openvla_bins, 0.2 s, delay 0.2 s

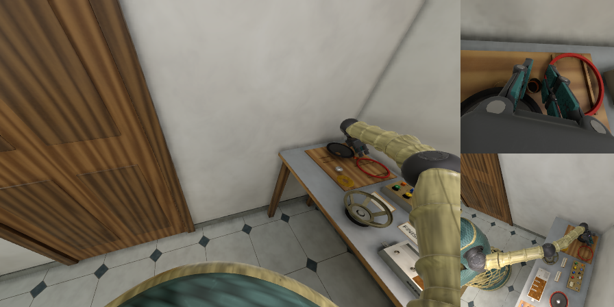R 810 -14 947, 67 59 45, -5 64 -76, 27. Base. Camera 667, 0 -76 -65

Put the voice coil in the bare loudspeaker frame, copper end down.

125 119 113 128 124 125 54 128 128 128
